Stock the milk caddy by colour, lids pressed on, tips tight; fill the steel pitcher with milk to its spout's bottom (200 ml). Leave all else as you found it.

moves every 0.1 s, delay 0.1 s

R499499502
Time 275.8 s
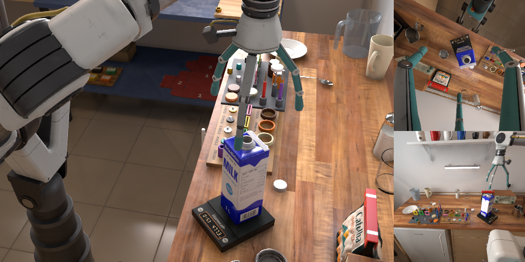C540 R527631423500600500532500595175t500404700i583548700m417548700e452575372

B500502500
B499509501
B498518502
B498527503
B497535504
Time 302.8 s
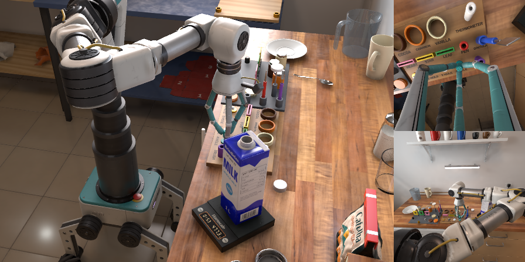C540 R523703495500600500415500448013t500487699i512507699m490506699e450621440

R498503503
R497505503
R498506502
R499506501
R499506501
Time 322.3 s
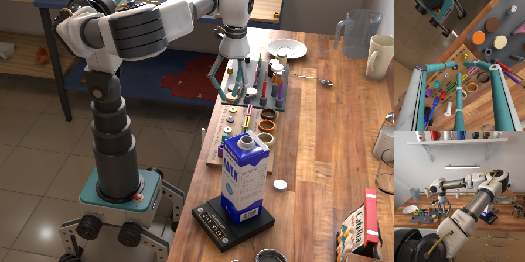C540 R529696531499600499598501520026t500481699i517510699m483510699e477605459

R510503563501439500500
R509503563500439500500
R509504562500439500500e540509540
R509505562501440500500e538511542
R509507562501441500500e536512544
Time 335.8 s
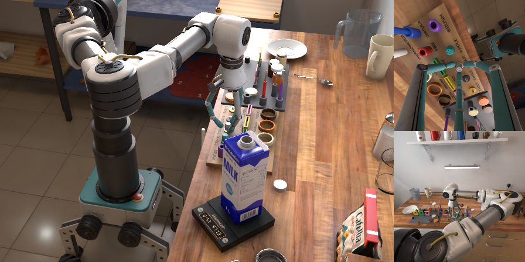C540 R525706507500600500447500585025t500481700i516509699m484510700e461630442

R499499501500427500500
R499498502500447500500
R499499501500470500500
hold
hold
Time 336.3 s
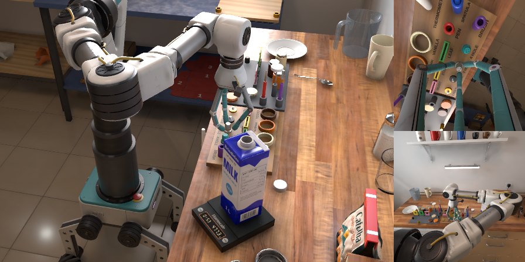C540 R525706507499600500406499533025t500481700i516509699m484509700e461631442

hold
hold
R499498502499501499500t500506500i496498501m505497500
R499498502499506499500
R499498502500524500500t500506500i496498500m505497500e498497499
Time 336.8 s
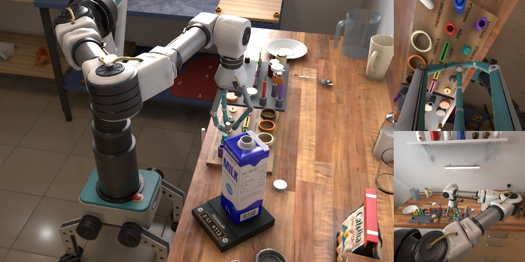C540 R525706507500600500406500534017t500485700i513508700m487507700e461630442

R499499501500545500500t500501500i495497500m505497500
R499499501500562500500t500501499i498499499
R499499501500570500500t500506498i494497498m505497498e498498500
R499499501500574500500t500513495i487493494m512492494
R499499501500576500500t500519493i480489491m520487490
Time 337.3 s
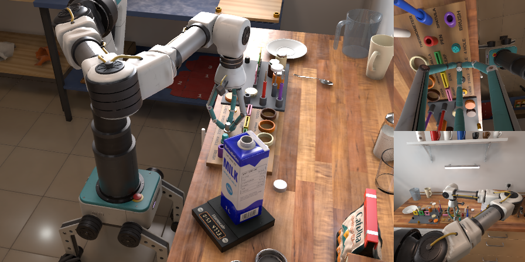C540 R525706507500600500455500589014t500486700i512506700m489507700e461629442

R499499501500576500500t500519493i479488491m521486490e498497500
R499498502500576500500
R499498502500576500500
R499498502500576500500e498497500
R499498502500576500500
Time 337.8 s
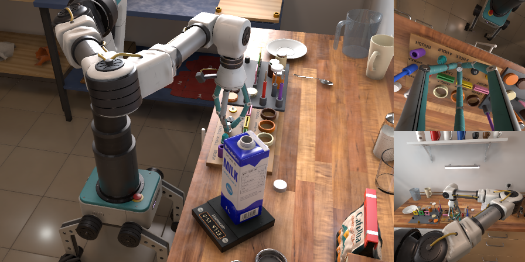C540 R525706507500600500555500584012t500487699i511506699m490507700e461628443

R499498502500576500500
R499498502500577500500e498496500
R499498502500577500500
R499498502500576500500
R499498502500576500500t500517494i480489491m520485490e498497500
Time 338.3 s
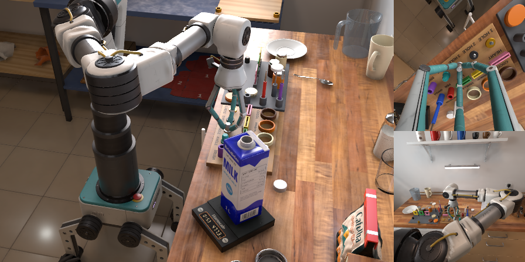C540 R525706507500600500600500495012t500488699i511507699m489507700e461626443

R499498502500576500500
R499498502500576500500
R499498502500576500500e496495499
R499498502500576500500
R499498502500577500500
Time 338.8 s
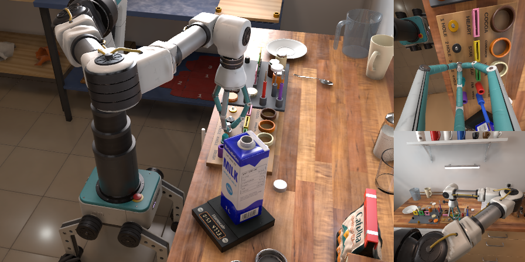C540 R525707507500600500546500411012t500488699i510507699m489507700e461625443

R499498502500573500500
R499498502500553500500
R499498502500531500500
hold
hold
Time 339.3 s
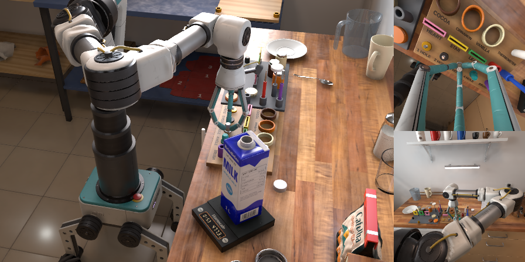C540 R525707507500600500480500402012t500488699i511507699m489507700e460624443

Ri480487491m520484489
hold
R499498502499498500500t500508497i490494496m510492495
R499498502499497500500t500501500i500501500m500500501
R499497502500495500500t500499500i501501500m499501500
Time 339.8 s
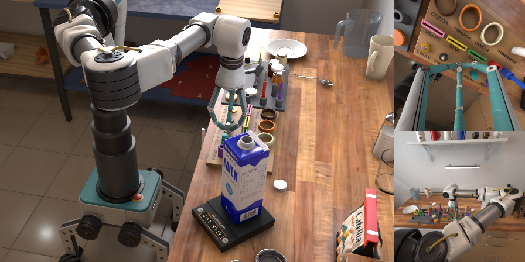C540 R525707507500600500480500402014t500487699i511508699m489508700e461624443

R499497501500493500500t500498500i501501500m499501500e497499499
R499498501500483500500t500498500i501500500m499500500
R499499501500468500500t500497500i502500500m498501500
R499500501500452500500t500497500i503501500m497501500
R499500501500440500500e497503498
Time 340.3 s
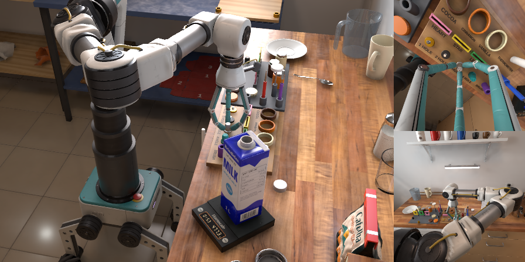C540 R525706507500600500510500400021t500483699i514509700m486509700e461625443

R499499501500433500500t500498500m498501500
R499499501500429500500m499500500
R499499501500428500500i501500500
R499499501500427500500e497504498
R500499501500427500500
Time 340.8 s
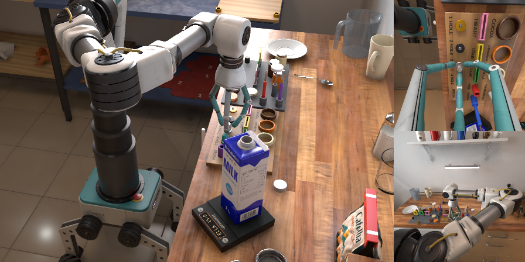C540 R525706507500600500587500450025t500481699i516510700m484510700e461626443

R500498502500427500500
R500498502500427500500e498504498
R499499501500427500500
R499499501500427500500
R499500501500427500500e497504498
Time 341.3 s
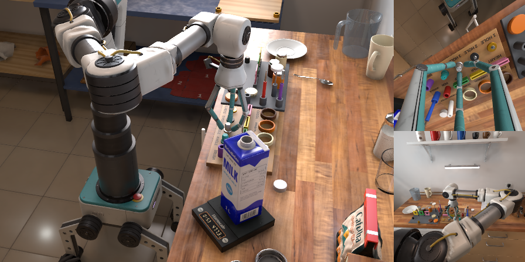C540 R525706507500600500589500546025t500481699i516510700m484510700e461627443

R499499501500427500500
R499498501500427500500
R499498501500427500500e497503498
R499498501500427500500
R500499501500427500500
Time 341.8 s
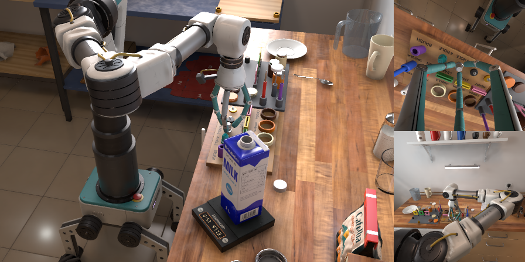C540 R525706507500600500509500600025t500481699i516510700m484510700e461628443

R499499501500427500500
R499499501500427500500e499505499
R499499502500427499500
R499499502500439499500
R499499502500460500500
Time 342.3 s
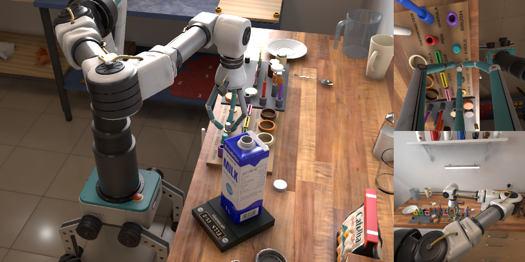C540 R525706507500600500423500563025t500481699i516510700m484510700e461630442

R499499501e498500498
Re498498498
hold
hold
R499499501500502499500t500503500i497498500m503498500
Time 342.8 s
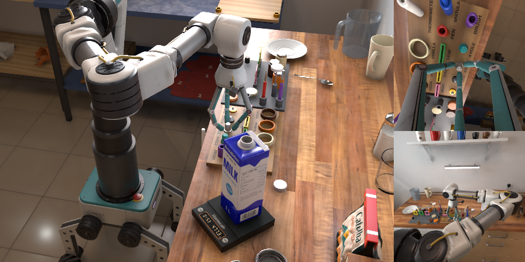C540 R525706507499600500413499549025t500481699i516510700m484510700e461630442

R500499501500507499500t500505500i495497500m505497500
R499499501500525500500m505497500
R499499501500546500500t500505500i495497500m505497500
R499499502500564500500t500500499i499499499m501499499e499498500
R499499502499573500500t500506498i491496497m508494497
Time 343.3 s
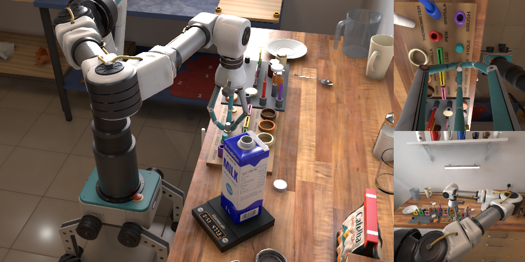C540 R525706507500600500439500579015t500486700i513507700m489508700e461630442

R499499502500577500500t500512496i484492493m516489493
R500498501500579500500t500518494i479489491m521486490e498497500
R499498501500579500500
R499498501500579500500e497494500
R499498501500579500500t500516494m520485490
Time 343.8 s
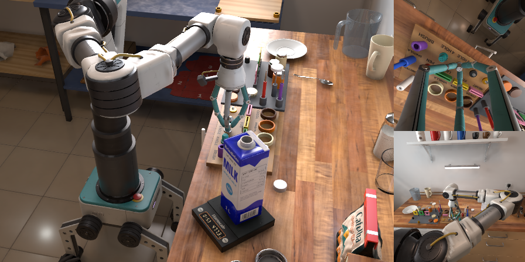C540 R525707507500600500539500592012t500487699i511506699m490507700e461628443

R499498501500579500500
R499498501500579500500e498497500
R499498502500577500500
R499498502500566500500
R499498502500552500500
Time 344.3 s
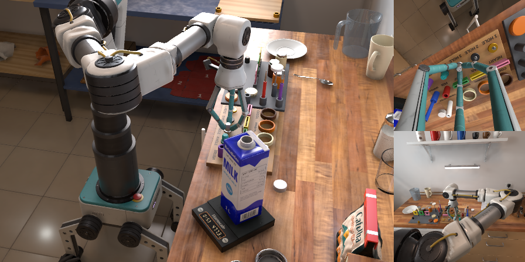C540 R525707507500600500599500512012t500487699i511506699m490507700e461627443

R499498502500541500500
R499498502500535500500m519484490e497497499
R499498502500533500500
R499498502500533500500i478492491m517481490
R499498502500533500500
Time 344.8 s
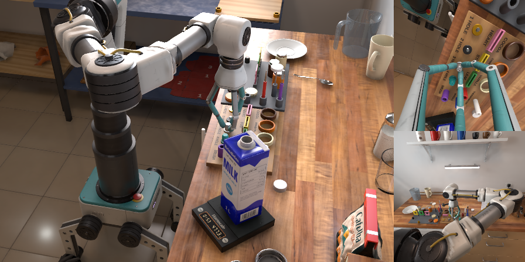C540 R525707507500600500592500461012t500487699i512504699m492509699e461626443

R499498502500532500500i477493491m515479490
R499498502500526500500
R499498502500520500500i476495491m515478490
R499498502500515500500
R499498502500512500500
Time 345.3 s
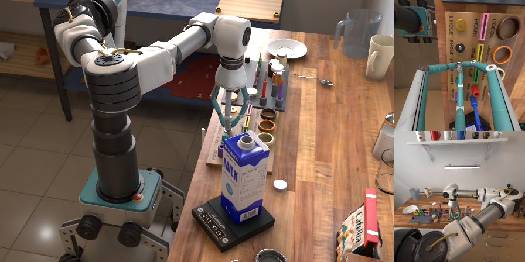C540 R525707507500600500573500432012t500488699i512504699m492509699e461626443

R499499501500497500500i475497491m514476491
hold
Ri476498491m513475490
hold
hold
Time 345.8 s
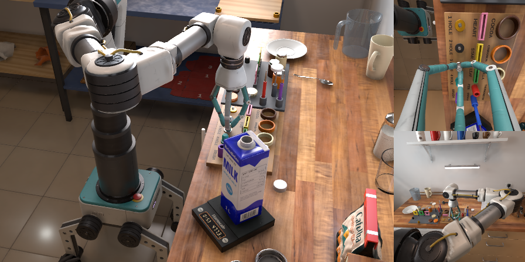C540 R525707507500600500575500434012t500487699i511504699m491509699e461626443

R499498501500495500500t500510497i485497495m512487494
R499498501500491500500t500502499i496499499m502496499
R499498501500491500500t500499500i501500500m499500500
R499498501500494500500t500499500i501501500m499500500
Rt500498500i501501500m498500500
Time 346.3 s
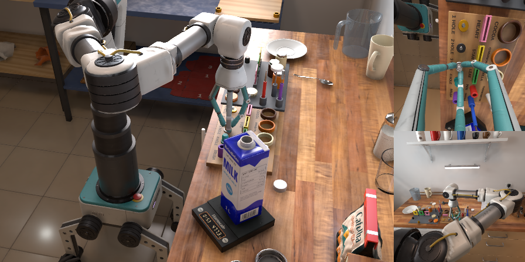C540 R525706507500600500580501441016t500486699i514505700m490510700e461626443

Rt500498500i501501500m498501500
Rt500495500i504504500m494502500
Rm495501500
R499498502i502503500m496500500
R499491503500499500500m498499500
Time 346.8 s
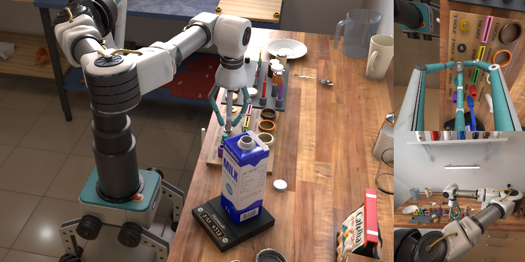C540 R525706507499600500581501441027t500480699i517509700m484511700e460626443

R499481505500497500500i500501500
R500470517500488500500
R501463532500476500500m500499500e518478514
R503466550500462500500
R504476563500452500500
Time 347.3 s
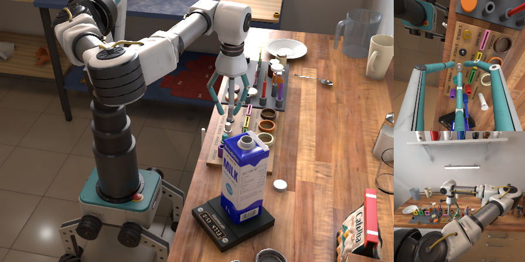C540 R526696515500600501592501460027t500480699i517510700m483510700e465620446

R504488571500445500500t500500501
R504497574500443500500e552494539
R504502576500442500500e552496543
R504504576500442499500e550498546
R503506576501441499500
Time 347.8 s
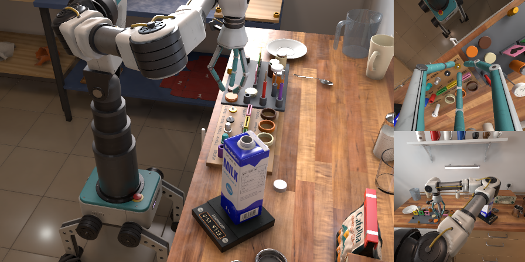C540 R529694543500600499594501535027t500480700i517510700m483510700e487616463

R503506575501441500500
R503507575501441500500
R504508575500442500500
R504510573500443500500e538512559
R503513570500445500500e532513557
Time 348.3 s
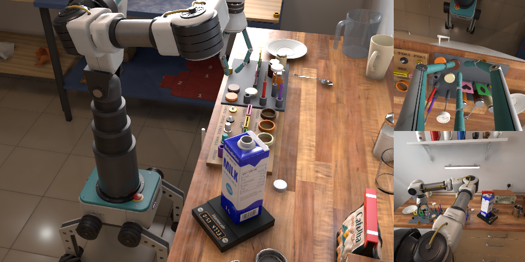C540 R531698572499600499540501592027t500480700i517510700m483510700e506620485

R502516557501456499500
R501518540501469499500
R500515522501483499500
hold
hold
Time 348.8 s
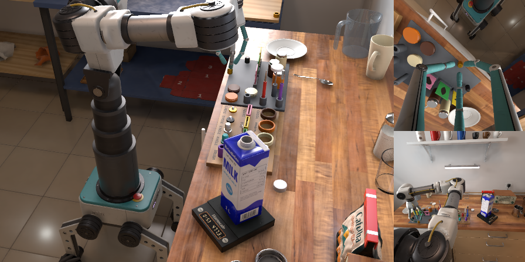C540 R532704588500600500498500600027t500480700i517510700m483510700e513624499

hold
R499500501500500500500
hold
hold
hold
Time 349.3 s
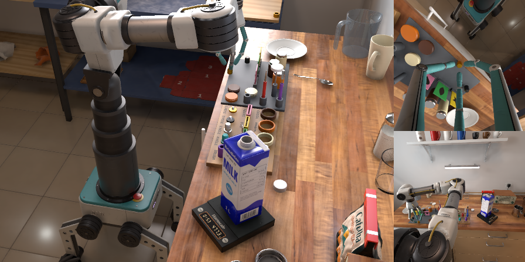C540 R532704588500600500497500600027t500480700i517510700m483510700e513625499

hold
R500505501
R500512501
R500517501
R500517502
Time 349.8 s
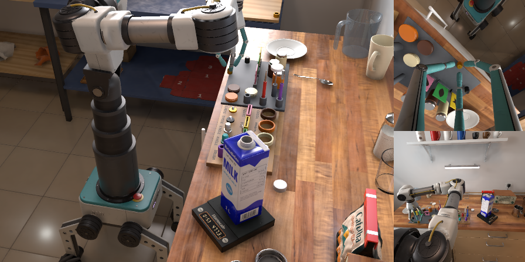C540 R533707588500600500497500600027t500480700i517510700m483510700e513627499

R499512502
hold
hold
hold
hold
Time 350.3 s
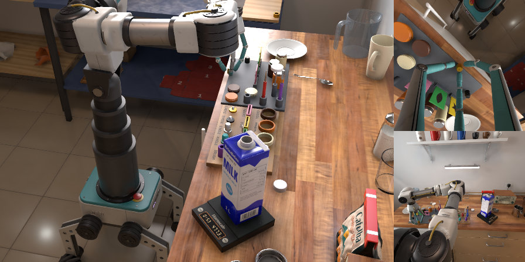C540 R532710588500600500497500600027t500480700i517510700m483510700e514629499

Rt500506500i495497500m505497500
hold
Rt500506500i495498500m505497500
Rt500506500i495497500m505497500
Rt500502500i495497500m501499500
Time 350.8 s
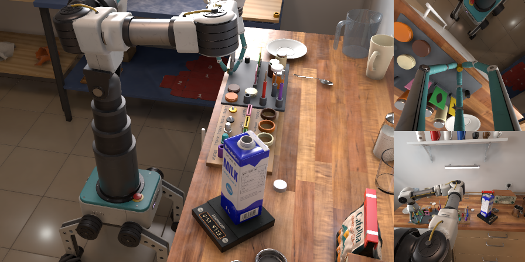C540 R532710588500600500497500600015t500487700i513507700m488507700e514629499

Rt500504498i495497498m505497498
Rt500508496i490494495m511494495
Rt500512496i487493494m515492494
Rt500509497i490494495m512493495
hold
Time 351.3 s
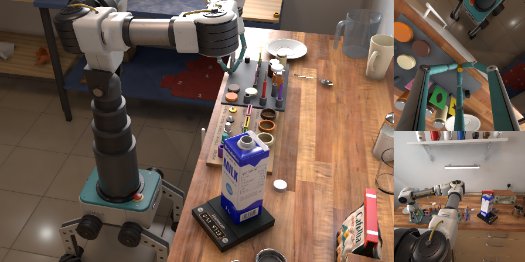C540 R532710588500600500497500600013t500488699i512507699m489507700e514629499

Ri489493495m512492495
hold
Ri488493496
Rt500509497
R499498500500499500500i487493496m513491495
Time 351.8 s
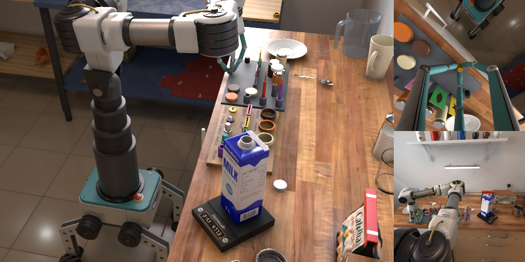C540 R532710588500600500497500600013t500488699i512507699m489507700e514629499

R499492496500494500500i487493495m513491494
R499485491500487500500m514491494
R499481479500473500500t500510497i487493495
R499481468500460500500i486493494
R499483460500449500500e483498461
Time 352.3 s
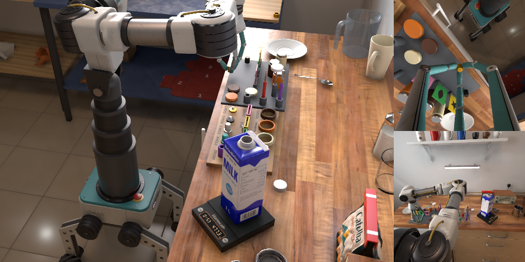C540 R532705583500600500474500597013t500488699i511507699m489507700e511627493

R499487455499444500500i486492494m515491493
R499489454499442500500t500511496i485492494m516491493
R498491454499441500500
R498492454499441500500
R498493454499440500500e474508459
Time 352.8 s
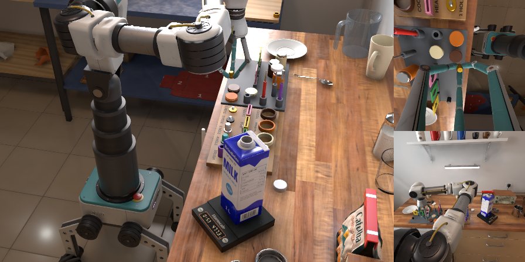C540 R532701564500600500413500550012t500488699i511507699m489507699e503629477

R498494454499440500500e473506462
R499495454499440500500e471506462
R499495454499441501500
R499496454499441501500
R498499455499442500500
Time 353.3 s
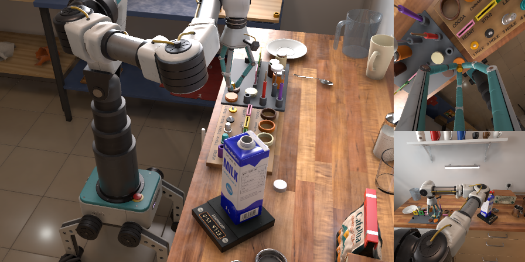C540 R531699545500600500404500471012t500488699i511507699m489507699e492631463

R498502457500445500500
R498507466500455500500e473511474
R499511477500468500500
R499510488499482500500
hold
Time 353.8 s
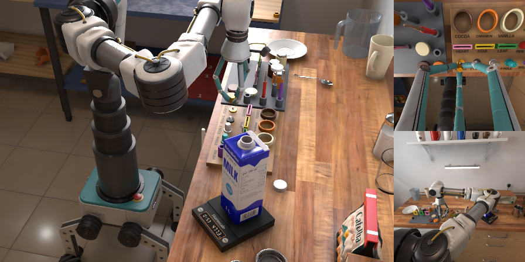C540 R531703532500600500435500424012t500488699i511507699m489507699e483636454

hold
hold
hold
hold
hold
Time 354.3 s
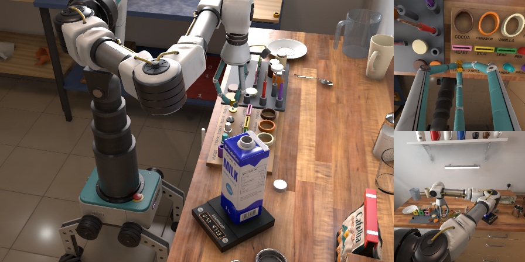C540 R531703531500600499437500422012t500488699i511507699m489507699e483636454

R500499502499500501500
R500501502496500502500
R501502503494500502500
R501503504492500503500
R501503503493500503500
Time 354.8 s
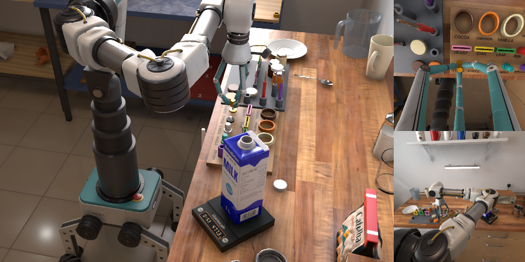C540 R531704531498600494437494422012t500488699i511507699m489507699e486635457

R500504503495500502500
R500505502
R499507501
R499507501
R499507501
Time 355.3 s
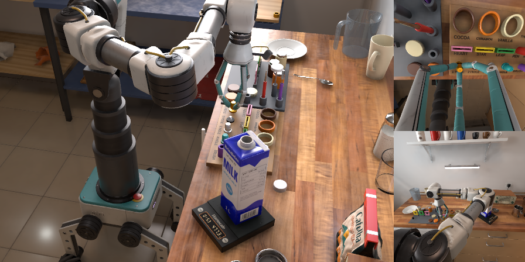C540 R531706531496599490437490423012t500488699i511507699m489507699e489636459

R499505501
R499499501
Rt500510497m515489494
hold
hold
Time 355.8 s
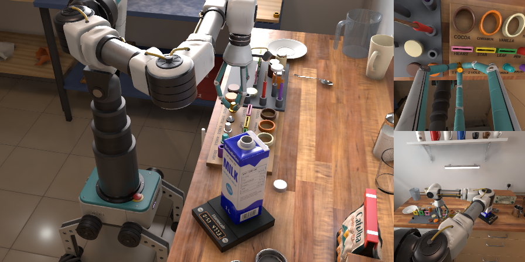C540 R531707531496599490437490423012t500488699i511507699m489507699e489636459

hold
hold
R500499501500523500500
R500499500500547500500
R500499499501567498500e493499494
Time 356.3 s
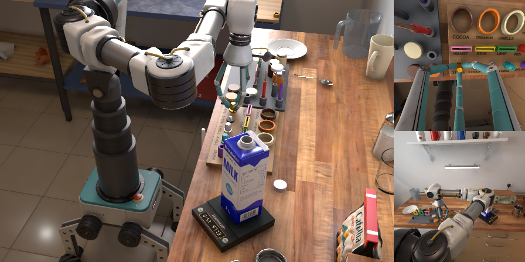C540 R531707531494599491424490436012t500488699i511507699m489507699e488636459

R499499499502574497500
R498499499502577495500
R498499499502578494500e483498486
R497499500501578493500
R497499501499578494500
